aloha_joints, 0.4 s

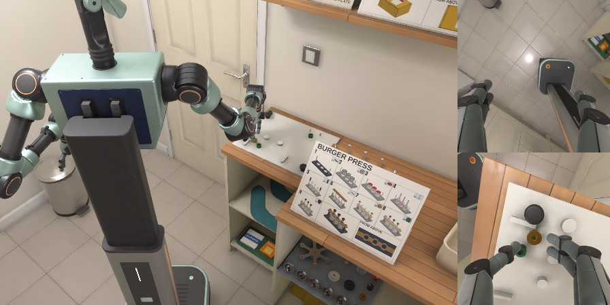R joints 19 27 65 25 -86 5, 498 -455 56, 0 0 -100, 96 -27 0, 41, tips 0 -30 146, 12 29 147, -12 28 147. L joints -39 26 138 20 -96 109, 215 282 127, 0 0 -100, 0 -100 0, 126, tips 0 75 145, 12 -74 147, -12 -74 147. Torso joints 931. Base. Camera -925 -382 1203, 75 3 -66, 1 -100 -3
[-0.687, 0.446, 2.415, 0.341, -1.668, 1.900, 1.00, 0.000, 0.075, 0.145, 0.012, -0.074, 0.147, -0.012, -0.074, 0.147, 0.335, 0.463, 1.126, 0.434, -1.502, 0.080, 0.33, 0.000, -0.030, 0.146, 0.012, 0.029, 0.147, -0.012, 0.028, 0.147, 0.931, 0.000, 0.000, 0.000]

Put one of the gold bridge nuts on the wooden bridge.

[-0.687, 0.446, 2.415, 0.341, -1.667, 1.900, 1.00, 0.000, 0.075, 0.145, 0.012, -0.074, 0.147, -0.012, -0.074, 0.147, 0.358, 0.431, 1.013, 0.405, -1.417, 0.048, 0.23, 0.000, -0.024, 0.146, 0.012, 0.024, 0.147, -0.012, 0.022, 0.147, 0.931, 0.000, 0.000, 0.000]
